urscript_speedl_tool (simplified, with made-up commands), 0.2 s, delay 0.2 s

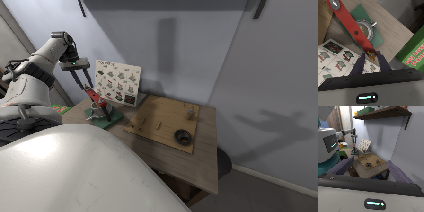R 424 142 -62, -55 19 81, 83 6 55, 128. L -459 353 590, 0 100 1, -93 0 -36, 44. Base. Head 43 41. Camera 551, 0 66 75, 100 0 0

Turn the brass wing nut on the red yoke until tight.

right: speedl(in_tool([0.000, 0.000, 0.000, 0.00, 0.00, 0.00]), a=5)
right: rq_move(0)
left: speedl(in_tool([0.000, 0.000, 0.000, 0.00, 0.00, 0.00]), a=5)
left: rq_move(132)
set_base([0.000, 0.000, 0.00])
set_head([0.00, 0.00])
